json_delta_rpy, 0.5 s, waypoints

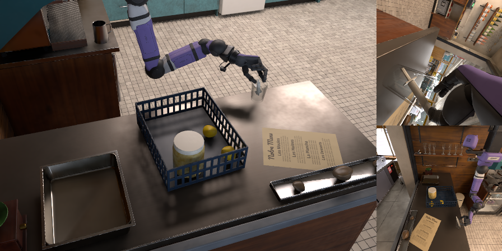R 281 454 109, 95 5 -30, -5 100 3, 29, tips 15 25 122, 24 70 124, 7 69 123, -8 29 72, -17 31 63. Base. Camera 1417 -253 1008, -70 24 -67, 31 95 1

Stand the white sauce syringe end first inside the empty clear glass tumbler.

{"arm": {"position": {"x": -23.3, "y": 3.5, "z": 16.2}, "grip": 0.64, "thumb": {"thumb_x": 0.0, "thumb_y": -14.8, "thumb_z": 0.5}, "index": {"index_x": 0.0, "index_y": 15.3, "index_z": -0.4}, "middle": {"middle_x": 0.0, "middle_y": 15.6, "middle_z": -0.2}, "ring": {"ring_x": -0.3, "ring_y": 1.8, "ring_z": 5.2}, "little": {"little_x": -0.1, "little_y": 1.1, "little_z": 5.7}}, "base": {"forward": 0.1, "left": 0.0, "turn_left": 0.0}}
